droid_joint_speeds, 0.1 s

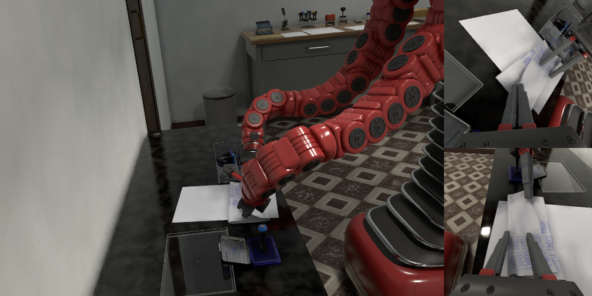R joints -6 11 5 16 54 -29 103, 607 45 496, 10 71 -70, 99 -14 0, 36. L joints 10 17 8 9 50 -33 120, 646 166 507, 10 -65 -75, -65 -61 44, 2. Torso joints 419. Camera 726 1095 1075, -3 -93 -37, -99 7 -9

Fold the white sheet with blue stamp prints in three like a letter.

[0.00, 0.00, 0.00, 0.00, 0.00, 0.00, 0.00, 0.55, -0.16, 0.03, 0.09, -0.05, 0.09, 0.02, 0.88, 1.00, 0.000]
